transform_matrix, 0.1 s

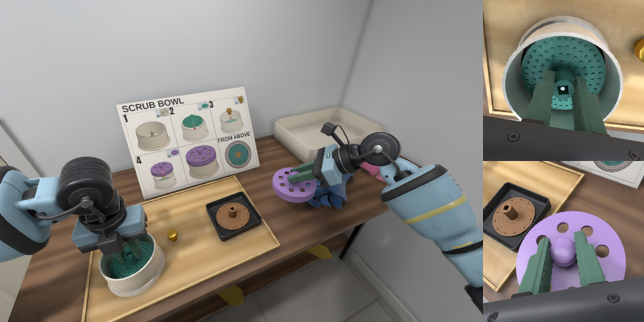R 625 -182 929, 36 70 -62, 89 -45 1, 24. L 464 221 866, 0 0 -100, 27 -96 0, 20. Base. Camera 209 -6 1302, 80 -6 -60, -7 -100 0
right matrix: 0.278 0.891 0.360 0.625 0.555 -0.455 0.697 -0.182 0.784 0.007 -0.620 0.929; gripper: 0.024
left matrix: 0.964 0.266 0.000 0.464 0.266 -0.964 0.004 0.221 0.001 -0.004 -1.000 0.866; gripper: 0.020
base: 0.000 0.000 0.000

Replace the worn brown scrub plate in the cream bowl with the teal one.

right matrix: 0.278 0.891 0.360 0.625 0.555 -0.455 0.697 -0.182 0.784 0.006 -0.620 0.929; gripper: 0.001
left matrix: 0.964 0.267 0.000 0.463 0.267 -0.964 0.005 0.220 0.002 -0.005 -1.000 0.851; gripper: 0.040
